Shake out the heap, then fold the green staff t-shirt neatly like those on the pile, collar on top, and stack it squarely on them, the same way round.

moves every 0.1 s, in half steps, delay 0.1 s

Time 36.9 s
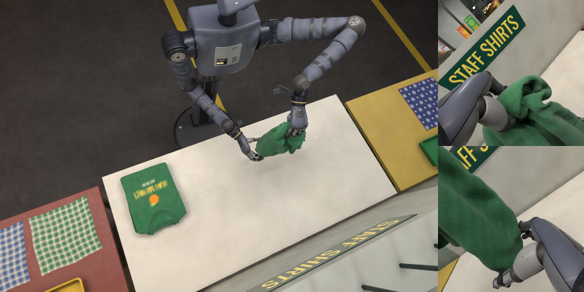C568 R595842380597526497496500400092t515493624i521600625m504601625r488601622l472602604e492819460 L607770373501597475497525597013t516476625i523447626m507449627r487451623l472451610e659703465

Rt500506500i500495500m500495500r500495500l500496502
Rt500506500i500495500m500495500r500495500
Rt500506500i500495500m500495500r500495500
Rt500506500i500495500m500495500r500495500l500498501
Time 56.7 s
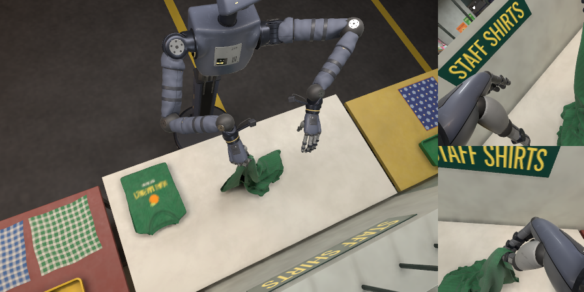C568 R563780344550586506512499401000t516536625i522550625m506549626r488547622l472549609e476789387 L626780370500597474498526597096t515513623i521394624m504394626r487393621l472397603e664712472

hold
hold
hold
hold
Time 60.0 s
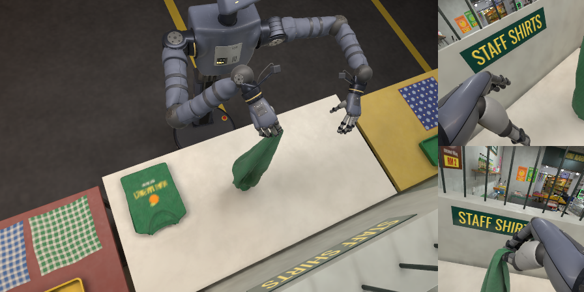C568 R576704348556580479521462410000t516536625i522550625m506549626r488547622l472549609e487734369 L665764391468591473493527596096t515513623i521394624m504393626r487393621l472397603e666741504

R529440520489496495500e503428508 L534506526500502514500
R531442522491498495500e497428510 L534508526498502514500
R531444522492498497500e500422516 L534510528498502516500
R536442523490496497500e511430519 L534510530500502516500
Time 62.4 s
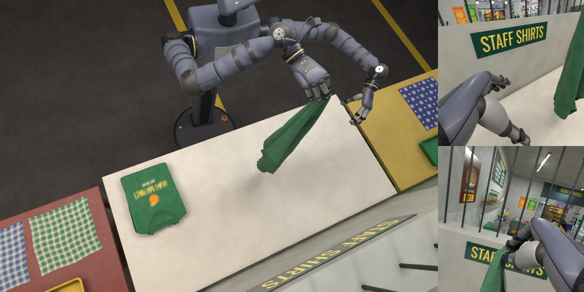C568 R600670362562571467523443421000t516536625i522550625m506549626r488547622l472549609e501698382 L682770405445579473490526596096t515513623i521394624m504393626r487393621l472397603e664752506

hold
hold
hold
hold
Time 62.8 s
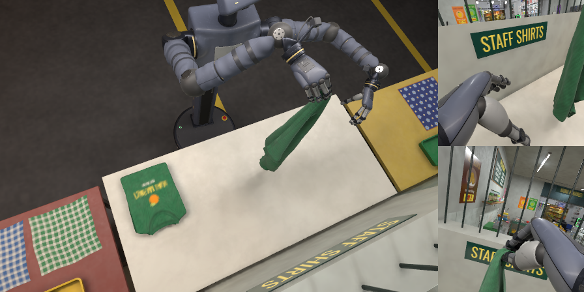C568 R600670362562571467523443421000t516536625i522550625m506549626r488547622l472549609e501698382 L682770405445579473490526596096t515513623i521394624m504393626r487393621l472397603e664752506

hold
hold
hold
hold
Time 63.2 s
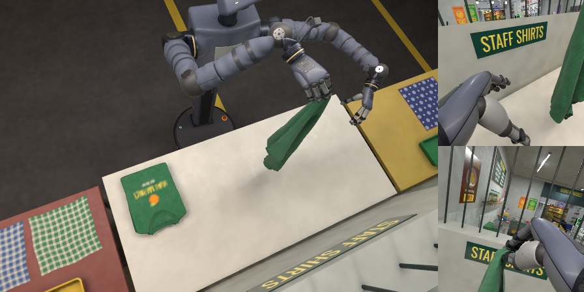C568 R600670362562571467523443421000t516536625i522550625m506549626r488547622l472549609e501698382 L682770405445579473490526596096t515513623i521394624m504393626r487393621l472397603e664752506

hold
hold
hold
hold
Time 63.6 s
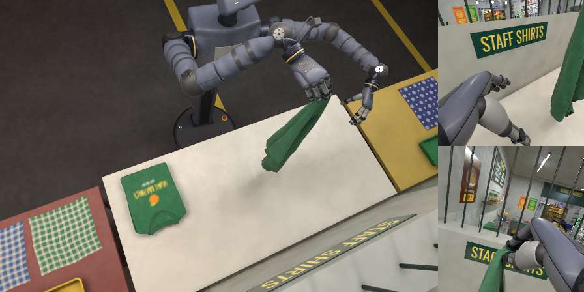C568 R600670362562571467523443421000t516536625i522550625m506549626r488547622l472549609e501698382 L682770405445579473490526596096t515513623i521394624m504393626r487393621l472397603e664752506

hold
hold
hold
hold
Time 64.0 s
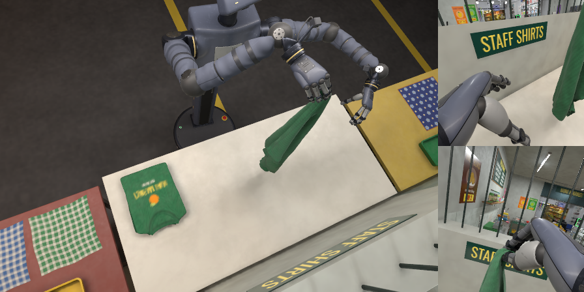C568 R600670362562571467523443421000t516536625i522550626m506549626r488547622l472549609e501698382 L682770405445579473490526596096t515513623i521394624m504393626r487393621l472397603e664752506

hold
hold
hold
hold
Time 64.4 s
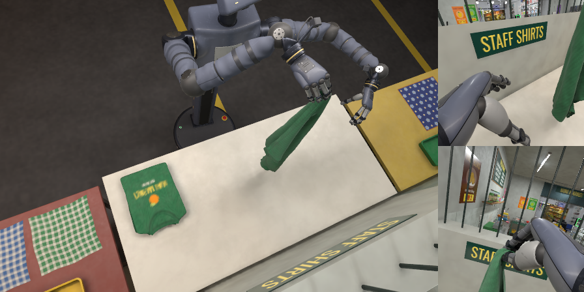C568 R600670362562571467523443421000t516536625i522550626m506549626r488547622l472549609e501698382 L682770405445579473490526596096t515513623i521394624m504393626r487393621l472397603e664752506

hold
hold
hold
hold
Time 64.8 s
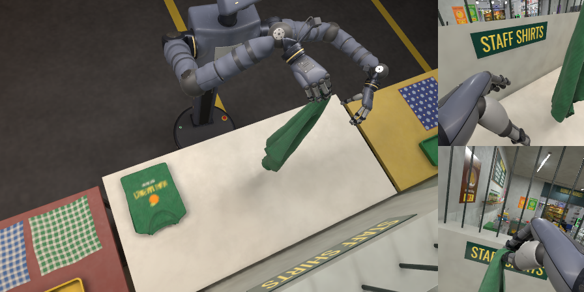C568 R600670362562571467523443421000t516536625i522550626m506549626r488547622l472549609e501698382 L682770405445579473490526596096t515513623i521394624m504393626r487393621l472397603e664752506

hold
hold
hold
hold
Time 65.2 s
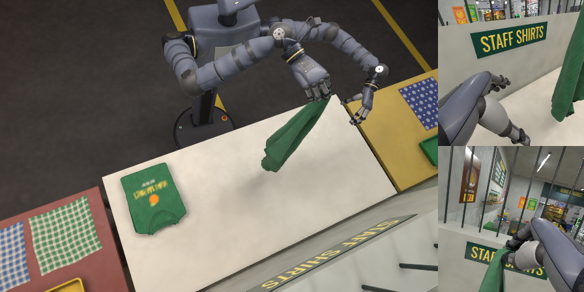C568 R600670362562571467523443421000t516536625i522550626m506549626r488547622l472549609e501698382 L682770405445579473490526596096t515513623i521394624m504393626r487393621l472397603e664752506

hold
hold
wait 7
L487528506495500505500
L473556512487500510500
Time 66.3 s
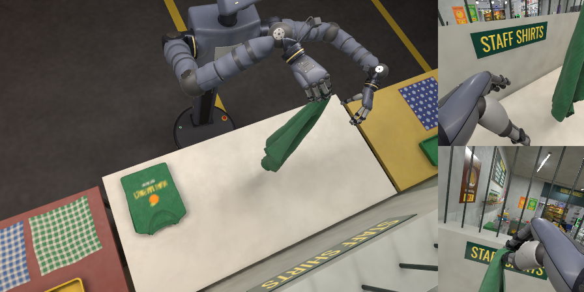C568 R600670362562571467523443421000t516536625i522550626m506549626r488547622l472549609e501698382 L681772405444578471489527596096t515513623i521394624m504393626r487393621l472397603e664755506

L468568515484500512500
L470566514484500512500e466572519
L470566514486500512500e466564517
L467566513486500512500e463564513
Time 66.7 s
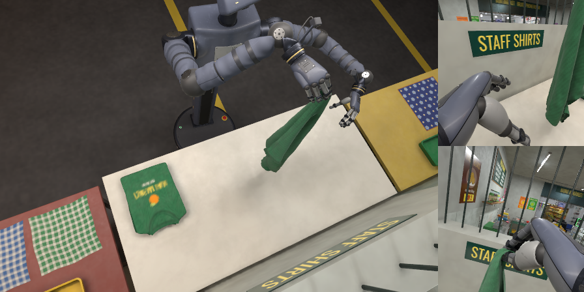C568 R600670362562571467523443421000t516536625i522550626m506549626r488547622l472549609e501698382 L674787408438569463486537592096t515513623i521394624m504393626r487393621l472397603e656772511

L467566513484500512500e461564508
L469566512484502512500
L469568512486502512500
L469566512485500510500
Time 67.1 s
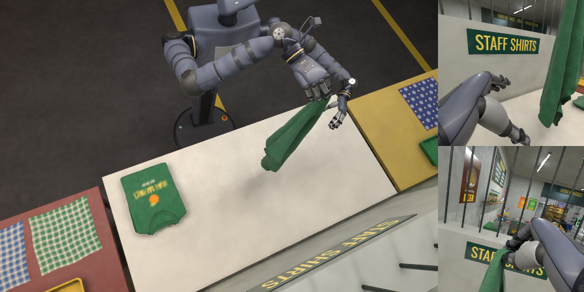C568 R600670362562571467523443421000t516536625i522550626m506549626r488547622l472549609e501698382 L667801410431557455483547587096t515513623i521394624m504393626r487393621l472397603e647786512

L470566514485500510500
L470566514486500512500
L467566513486500512500e460544489
L469562510485500510500e466536487
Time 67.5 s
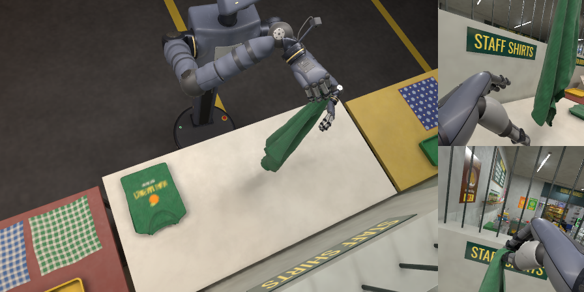C568 R600670362562571467523443421000t516536625i522550626m506549626r488547622l472549609e501698382 L660815413427545449478555581096t515513623i521394624m504393626r487393621l472397603e637797510

L483538506491500507500e480522489
hold
hold
hold
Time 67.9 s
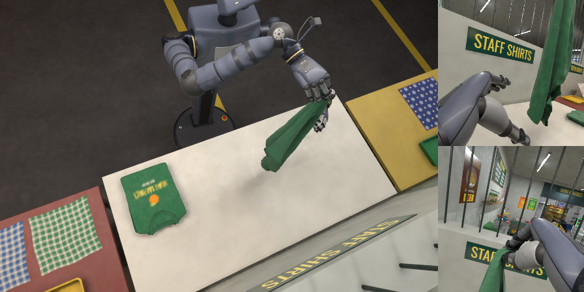C568 R600670362562571467523443421000t516536625i522550626m506549626r488547622l472549609e501698382 L658820414425541447476557578096t515513623i521394624m504393626r487393621l472397603e634800509

hold
hold
hold
hold
hold
hold
hold
hold
L498500500
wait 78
L488514490505494507500
L475528477508488517500
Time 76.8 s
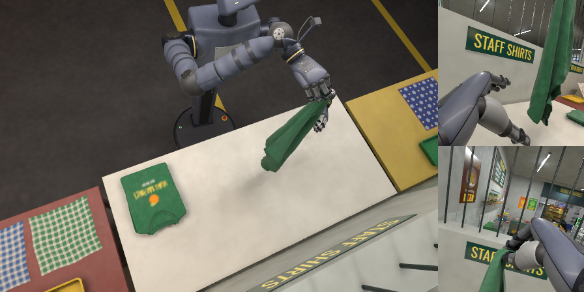C568 R600670362562571467523443421000t516536625i522550625m506549626r488547622l472549609e501698382 L657821413425540447473555579096t515513623i521394624m504393626r487393621l472397603e633801509

L468534472509484519500
L470534472511484519500
L470532472511484519500
L470532472511484519500
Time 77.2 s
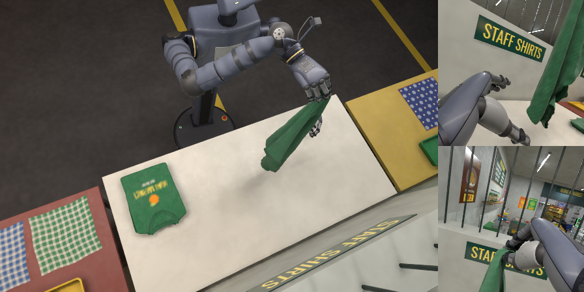C568 R600670362562571467523443421000t516536625i522550625m506549626r488547622l472549609e501698382 L650829407426534441457544579096t515513623i521394624m504393626r487393621l472397603e626805510

L470532472511484519500
L470534474511484519500
L470534474511484519500
L470534472511484519500
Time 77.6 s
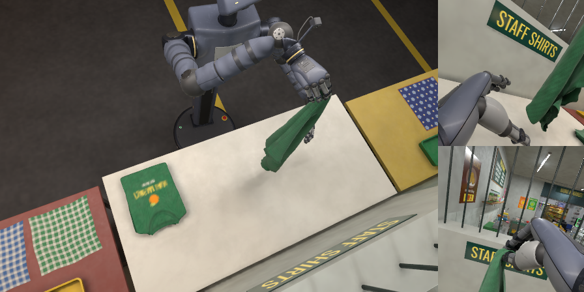C568 R600670362562571467523443421000t516536625i522550625m506549626r488547622l472549609e501698382 L644836400429528435442529576096t515513623i521394624m504393626r487393621l472397603e619809509

L470532472511484519500e477510497
L470532472511484519500e479508497
L470534474511484519500e477512495
L470532474511484519500
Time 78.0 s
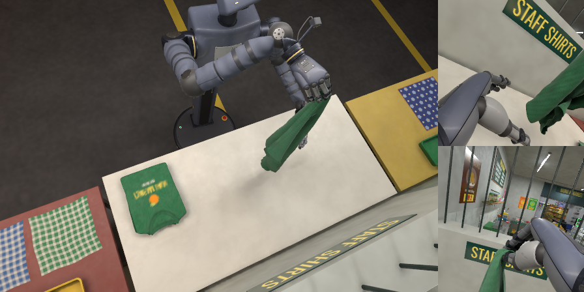C568 R600670362562571467523443421000t516536625i522550625m506549626r488547622l472549609e501698382 L637843394434524429430514570096t515513623i521394624m504393626r487393621l472397603e614811508

L470532472511484519500
L472528474509486519500
L482518484506492511500
hold
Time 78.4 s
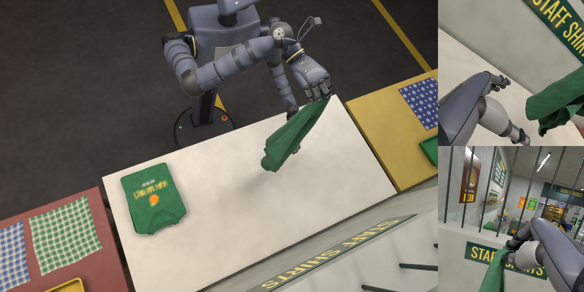C568 R600670362562571467523443421000t516536625i522550625m506549626r488547622l472549609e501698382 L632849389438520424423501564096t515513623i521394624m504393626r487393621l472397603e609814506

hold
hold
hold
hold
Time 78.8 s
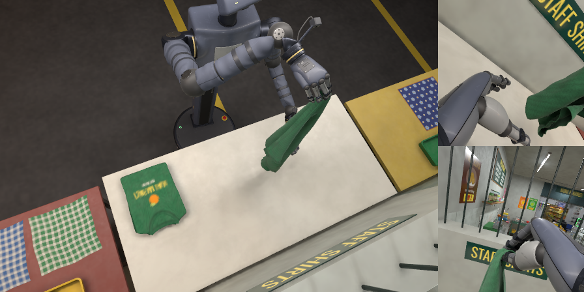C568 R600670362562571467523443421000t516536625i522550625m506549626r488547622l472549609e501698382 L632849389438521424423500563096t515513623i521394624m504393626r487393621l472397603e609814506

hold
hold
hold
hold
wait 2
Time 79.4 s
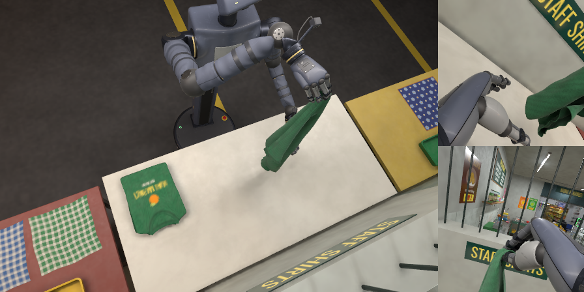C568 R600670362562571467523443421000t516536625i522550625m506549626r488547622l472549609e501698382 L632849388438521424423500563096t515513623i521394624m504393626r487393621l472397603e609814506

hold
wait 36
Le515492504
Le527488508
Le529488508
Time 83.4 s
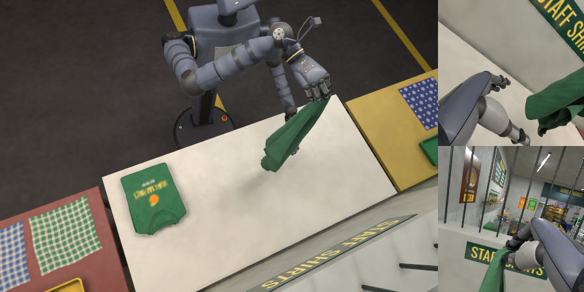C568 R600670362562571467523443421000t516536625i522550625m506549626r488547622l472549609e501698382 L632849388438521424423500563096t515513623i521394624m504393626r487393621l472397603e612812507

Lt500495501i500503501m500502500r500502500l500502501e527488506
L496498499500494500500t500485502i500514501m500510500r500511500l500509504
L490498499500488500500t500484501i500515501m500512500r500513500l500510505
L486496498498486500500t500486500i500512500m500511500r500512500l500512504
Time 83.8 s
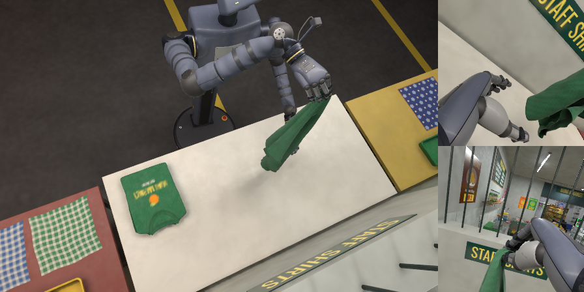C568 R601670362562571467523443421000t516536625i522550625m506549626r488547622l472549609e501698382 L631849388441520422420500560081t515500625i521407626m504402626r487403621l473407608e613812509

L486496498498486500500t500489500i500510500m500511500r500512500l500512501
L488496498498486502500t500489500i500512500m500512500r500513500l500506501
L490496497498486502500t500493500m500512500r500512500l500504500
L488498498498486500500t500495500i500504500m500506500r500505500l500502500
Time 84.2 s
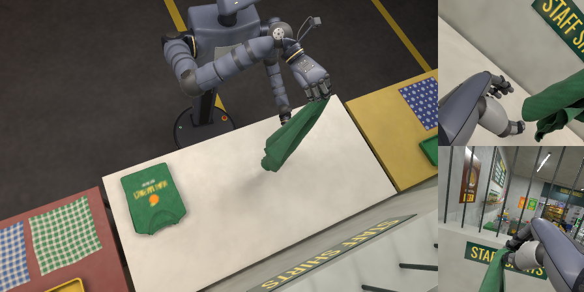C568 R600670362562571467523443421000t516536625i522550625m506549626r488547622l472549609e501698382 L629848387451519415413500550053t515487624i521421626m504417626r487419621l473417609e604814509

L486496498498484500500i500501500m500505500r500503500
L488494498498484500500t500496500i500503500m500501500
L485496496498486500500t500501500i500501500m500501500r500501500
L485496496498486500500t499500500m500502500
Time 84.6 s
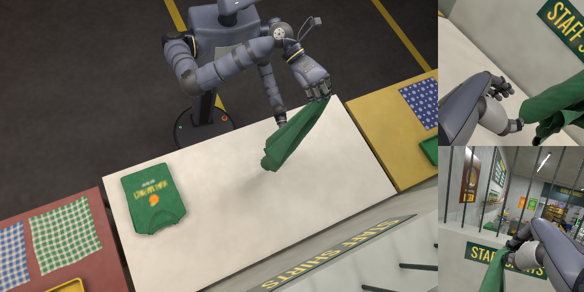C568 R600670362562571467523443421000t516536625i522550625m506549626r488547622l472549609e501698382 L626847387460518410409501541049t515484624i521422626m504419626r487420621l473419609e592816508

L488496498498486502500t500501500
L490496497498486502500
L488496498498486500500e445502483
L485496496498484500500e443500482
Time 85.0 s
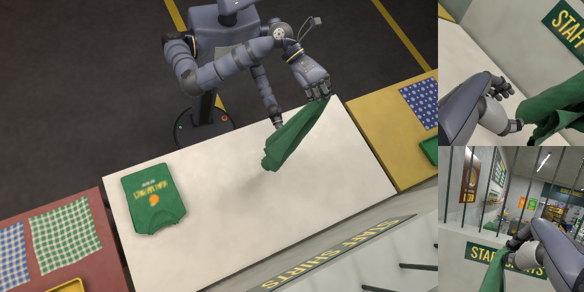C568 R600670362562571467523443421000t516536625i522550625m506549626r488547622l472549609e501698382 L624846386470516406405500531049t515485624i521422626m504421626r487420621l473419609e580817505

L485496496498484500500e443500480
L488498490498490500500
L493502481
L495504477
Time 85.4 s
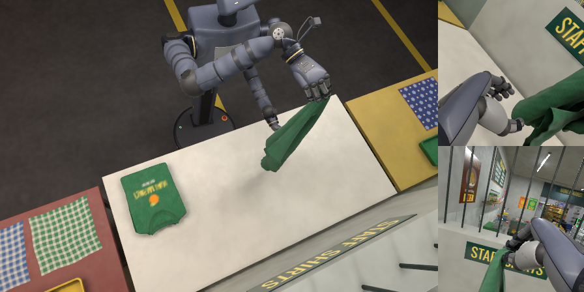C568 R600670362562571467523443421000t516536625i522550625m506549626r488547622l472549609e501698382 L622846383477515404403500523049t515485624i521422626m504421626r487420621l473419609e572817501

L494504475
L494504475e503504479
L494502475e505502481
L494502483e502502488
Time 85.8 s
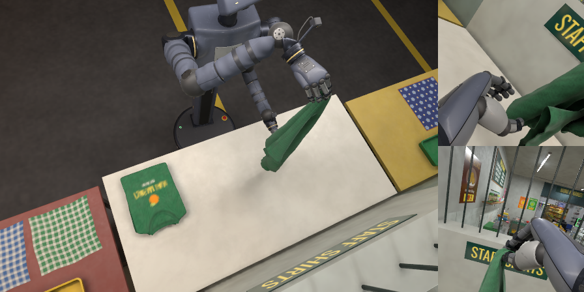C568 R600670362562571467523443421000t516536625i522550625m506549626r488547622l472549609e501698382 L621847378477515404403500523049t515485624i521422626m504421626r487420621l473419609e572818496

hold
hold
hold
hold
